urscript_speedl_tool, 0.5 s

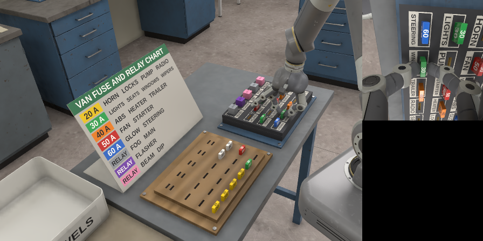R 299 754 1065, -9 99 6, -82 -10 57, 9, tips 0 -16 174, 30 107 171, 0 16 177, -30 95 176. Camera 799, -5 58 81, 100 9 0

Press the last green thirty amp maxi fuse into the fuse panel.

speedl(in_tool([0.019, 0.006, -0.061, 0.00, 0.00, 0.00]), a=5)
rq_move(228)
set_thumb([0.000, -0.008, 0.002])
set_index([0.000, 0.029, -0.022])
set_middle([0.000, 0.008, 0.002])
set_ring([0.000, 0.037, -0.021])
